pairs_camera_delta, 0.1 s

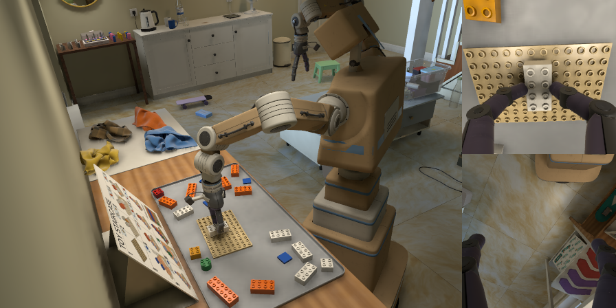R 322 -374 1691, 8 86 50, -57 45 -69, 126, tips 0 -74 146, 0 74 147. L -44 228 1164, 8 86 50, -35 -44 83, 25, tips 0 21 145, 0 -21 146. Base. Camera 814, -8 -86 -50

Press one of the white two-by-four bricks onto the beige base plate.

R: position x=+0 y=+0 z=+0 rotation rx=+0.0 ry=+0.0 rz=+0.1 index index_x=+0 index_y=+0 index_z=+0 | L: position x=-1 y=+0 z=+0 rotation rx=+0.0 ry=+0.0 rz=+0.0 grip=-15 thumb thumb_x=+0 thumb_y=-26 thumb_z=-12 index index_x=+0 index_y=+36 index_z=-19 | base forward=+0 left=+0 turn_left=+0.0
